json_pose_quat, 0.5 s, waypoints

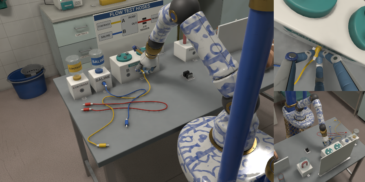R 653 12 51, 50 -2 -86, -5 -100 -1, 5, tips 0 -22 144, 6 1 147, -3 2 146. Base. Camera -355 570 720, 74 -37 -57, -48 -87 -6
{"arm": {"position": [0.653, 0.012, 0.051], "rotation": [0.003, 0.965, -0.023, 0.261], "gripper": 0.005, "thumb": [0.000, -0.022, 0.144], "index": [0.006, 0.001, 0.147], "middle": [-0.003, 0.002, 0.146]}, "base": [0.000, 0.000, 0.000]}

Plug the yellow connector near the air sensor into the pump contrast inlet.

{"arm": {"position": [0.652, 0.012, 0.052], "rotation": [0.005, 0.963, -0.027, 0.266], "gripper": 0.039, "thumb": [0.000, 0.007, 0.128], "index": [-0.033, -0.018, 0.106], "middle": [0.033, -0.019, 0.107]}}
